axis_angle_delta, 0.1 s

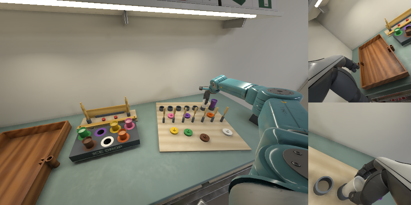R 451 -771 85, 0 0 -100, 53 -85 0, 32, tips 16 22 124, 24 68 126, 7 69 126. L 389 391 315, 0 0 -100, -100 0 0, 96, tips 15 12 123, 21 -106 124, 4 -106 125. Base. Head -38 33. Camera 171 -55 504, 66 -52 -54, -62 -79 0

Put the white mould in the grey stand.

right position: 0.0 0.0 2.3; rotation: -0.20 -0.87 0.46 0.1; gripper: 1.7; thumb: 0.1 1.1 -0.2; index: -0.1 -0.4 -0.1; middle: 0.0 -0.6 -0.2
left position: 0.0 0.0 0.0
